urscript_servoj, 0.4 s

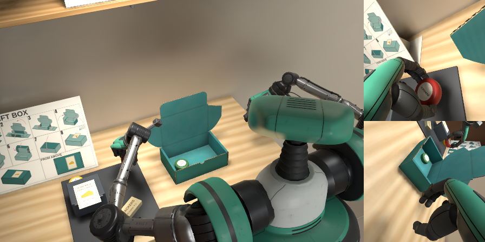R joints 61 64 -52 92 106 -68 -79, 530 -275 1004, 34 0 -94, 0 100 0, 36, tips 15 21 125, 23 72 125, 6 73 125, -10 40 66, -22 39 60. L joints 57 45 -50 96 33 -83 58, 593 256 968, 2 2 -100, -94 -35 -2, 49, tips 15 -15 124, 24 -78 126, 6 -78 125, -10 -42 56, -22 -42 51. Torso joints 298. Base. Camera -410 470 1912, 72 -32 -61, -43 -90 -4
servoj([1.0616, 1.1236, -0.9017, 1.6012, 1.8516, -1.1930, -1.3768]) # right
rq_move(159) # right
set_thumb([0.015, 0.021, 0.125]) # right
set_index([0.023, 0.072, 0.125]) # right
set_middle([0.006, 0.073, 0.125]) # right
set_ring([-0.010, 0.040, 0.066]) # right
set_little([-0.022, 0.039, 0.060]) # right
servoj([0.9938, 0.7855, -0.8770, 1.6716, 0.5677, -1.4486, 1.0051]) # left
rq_move(126) # left
set_thumb([0.015, -0.015, 0.124]) # left
set_index([0.024, -0.078, 0.126]) # left
set_middle([0.006, -0.078, 0.125]) # left
set_ring([-0.010, -0.042, 0.056]) # left
set_little([-0.022, -0.042, 0.051]) # left
set_torso([0.298])
set_base([0.000, 0.000, 0.0000])

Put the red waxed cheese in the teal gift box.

servoj([1.0622, 1.1247, -0.9011, 1.6023, 1.8521, -1.1932, -1.3763]) # right
rq_move(158) # right
set_ring([-0.010, 0.041, 0.066]) # right
set_little([-0.021, 0.039, 0.060]) # right
servoj([0.9671, 0.8534, -0.8800, 1.8020, 0.7063, -1.3288, 0.7976]) # left
rq_move(164) # left
set_thumb([0.015, -0.031, 0.122]) # left
set_index([0.023, -0.069, 0.125]) # left
set_middle([0.006, -0.071, 0.124]) # left
set_ring([-0.011, -0.042, 0.056]) # left
set_little([-0.022, -0.042, 0.050]) # left
